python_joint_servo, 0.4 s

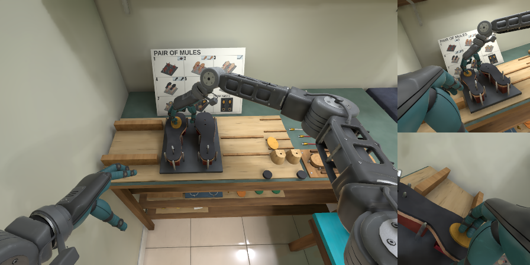R joints 68 64 -70 79 106 -56 -40, 618 -389 978, 3 4 -100, 71 70 5, 51, tips 15 13 125, 24 78 125, 6 79 124, -10 40 66. L joints 36 7 -28 120 50 -93 19, 438 -52 1107, -14 -39 -91, -70 69 -19, 96, tips 15 12 123, 21 -106 124, 4 -106 125, -13 -107 122. Torso joints 362. Head -46 50. Camera 214 -56 1522, 44 -46 -77, -72 -69 0
right.servo_j([1.184, 1.123, -1.219, 1.375, 1.842, -0.970, -0.697])
right.gripper.move(0.051)
right.move_thumb(0.015, 0.013, 0.125)
right.move_index(0.024, 0.078, 0.125)
right.move_middle(0.006, 0.079, 0.124)
right.move_ring(-0.010, 0.040, 0.066)
left.servo_j([0.625, 0.124, -0.492, 2.098, 0.870, -1.623, 0.339])
left.gripper.move(0.096)
left.move_thumb(0.015, 0.012, 0.123)
left.move_index(0.021, -0.106, 0.124)
left.move_middle(0.004, -0.106, 0.125)
left.move_ring(-0.013, -0.107, 0.122)
torso.move(0.362)
head.move(-0.810, 0.877)

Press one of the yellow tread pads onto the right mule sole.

right.servo_j([1.216, 1.122, -1.271, 1.376, 1.828, -0.972, -0.671])
right.gripper.move(0.062)
right.move_thumb(0.015, 0.012, 0.125)
right.move_index(0.021, 0.087, 0.126)
right.move_middle(0.006, 0.090, 0.127)
left.servo_j([0.627, 0.124, -0.490, 2.101, 0.873, -1.628, 0.342])
torso.move(0.361)
head.move(-0.808, 0.878)
